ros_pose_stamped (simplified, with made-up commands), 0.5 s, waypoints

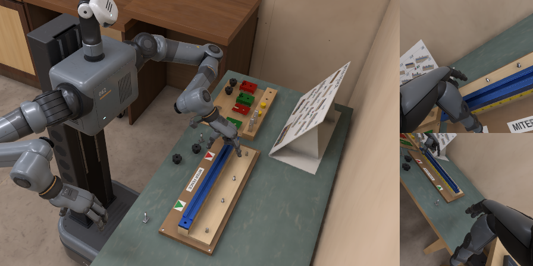R 338 -421 182, 0 0 -100, 91 42 0, 96, tips 17 -13 122, 29 106 123, 6 107 125, -18 107 121. L 521 111 87, 7 -4 -100, -96 -28 -6, 70, tips 16 12 122, 29 -105 123, 6 -43 75, -13 -41 66. Camera 907 -858 1179, -32 64 -70, 86 50 6
right_pose: {position: {x: 0.3384, y: -0.4208, z: 0.1821}, orientation: {x: 0.537, y: 0.843, z: -0.002, w: 0.000}}
right_gripper: {position: 0.0960}
right_thumb: {thumb_x: 0.0169, thumb_y: -0.0128, thumb_z: 0.1219}
right_index: {index_x: 0.0291, index_y: 0.1060, index_z: 0.1235}
right_middle: {middle_x: 0.0056, middle_y: 0.1071, middle_z: 0.1246}
right_ring: {ring_x: -0.0180, ring_y: 0.1069, ring_z: 0.1211}
left_pose: {position: {x: 0.5213, y: 0.1114, z: 0.0867}, orientation: {x: -0.798, y: 0.601, z: -0.039, w: 0.007}}
left_gripper: {position: 0.0702}
left_thumb: {thumb_x: 0.0164, thumb_y: 0.0125, thumb_z: 0.1219}
left_index: {index_x: 0.0290, index_y: -0.1050, index_z: 0.1234}
left_middle: {middle_x: 0.0056, middle_y: -0.0434, middle_z: 0.0751}
left_ring: {ring_x: -0.0132, ring_y: -0.0406, ring_z: 0.0662}

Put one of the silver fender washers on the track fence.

right_pose: {position: {x: 0.3383, y: -0.4205, z: 0.1823}, orientation: {x: 0.537, y: 0.844, z: -0.002, w: 0.000}}
right_thumb: {thumb_x: 0.0168, thumb_y: -0.0127, thumb_z: 0.1219}
right_index: {index_x: 0.0291, index_y: 0.1059, index_z: 0.1235}
right_middle: {middle_x: 0.0056, middle_y: 0.1070, middle_z: 0.1246}
right_ring: {ring_x: -0.0180, ring_y: 0.1068, ring_z: 0.1211}
left_pose: {position: {x: 0.5236, y: 0.1222, z: 0.0994}, orientation: {x: -0.774, y: 0.632, z: -0.034, w: 0.009}}
left_gripper: {position: 0.0541}
left_thumb: {thumb_x: 0.0174, thumb_y: -0.0015, thumb_z: 0.1239}
left_index: {index_x: 0.0280, index_y: -0.0920, index_z: 0.1255}
left_middle: {middle_x: 0.0056, middle_y: -0.0434, middle_z: 0.0750}
left_ring: {ring_x: -0.0133, ring_y: -0.0406, ring_z: 0.0663}
